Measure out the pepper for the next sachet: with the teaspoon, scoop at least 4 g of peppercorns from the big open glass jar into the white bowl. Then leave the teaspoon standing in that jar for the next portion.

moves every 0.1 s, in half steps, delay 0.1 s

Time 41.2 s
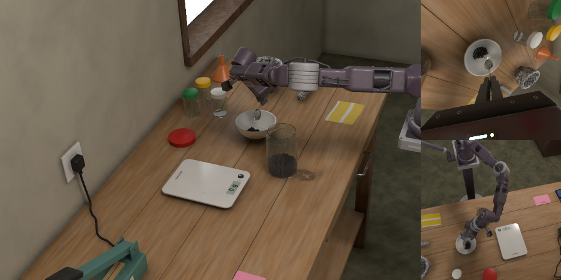C535 R520767676521583551443468576006e541701593

R523410439484498489500
R527414430482498489500e519432471
R527420426480498488500
R528426422479500490500
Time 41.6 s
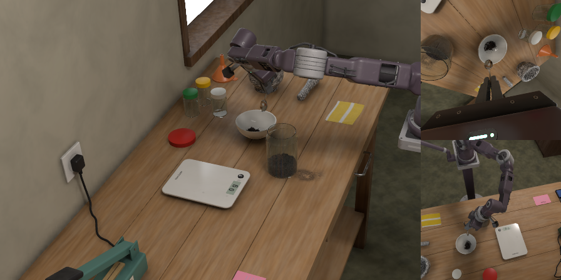C535 R525750663526587542440480577006e545687586

R531442418479500490500
R532460412481500491500
R534484409483500491500
R534500409485500491500
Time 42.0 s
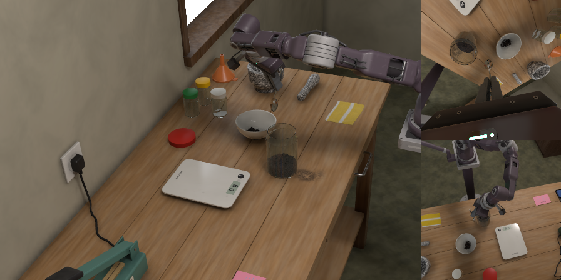C535 R531741647531589533439493579006e550677578

R527510426487500494500
R519508451490500496500
R511506473
hold
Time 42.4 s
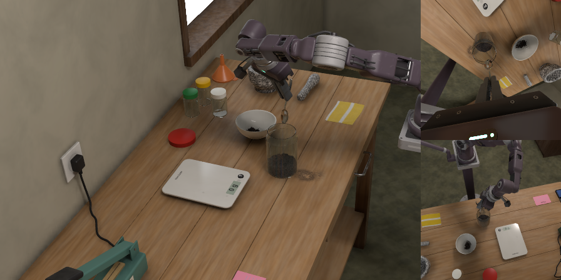C535 R535742636534590528438499579006e553675571

hold
hold
R496524499497500504500
R494550497493500507500
R491582492490500512500
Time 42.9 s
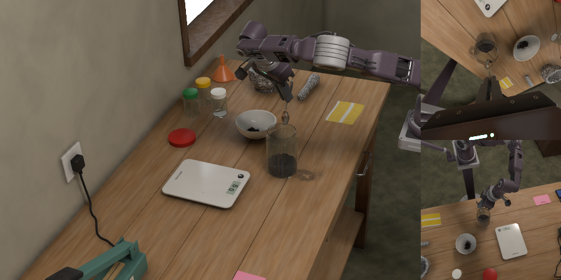C535 R535745635533591526438500579006e553676572

R488602490487500516500e485530505
R486614489487500518500e482534509
R487606492487500518500e483532515
R491584494489500514500
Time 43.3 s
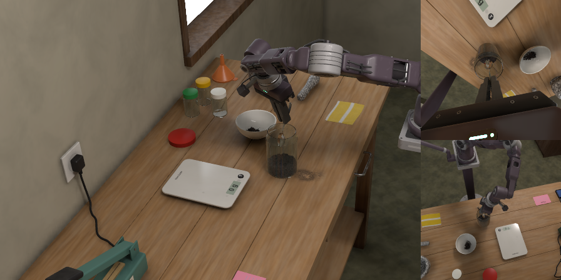C535 R533766634524595518439500579006e549683574

R494562497492500511500
R498546498495500507500
R500538498497500506500
R500528500497500504500
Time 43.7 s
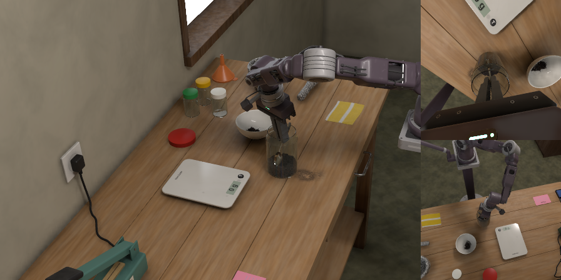C535 R532778633517598513438500579006e547686576

R500518500
R500508500
hold
hold
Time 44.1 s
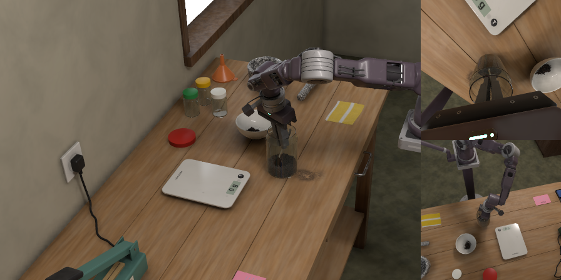C535 R532781633516598512438500579006e547687577

hold
hold
R500500500500500500510
R500500500500500500508
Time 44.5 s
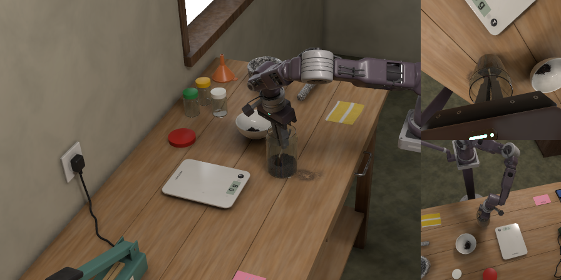C535 R532781633516598512438500579006e547687577

hold
hold
hold
hold
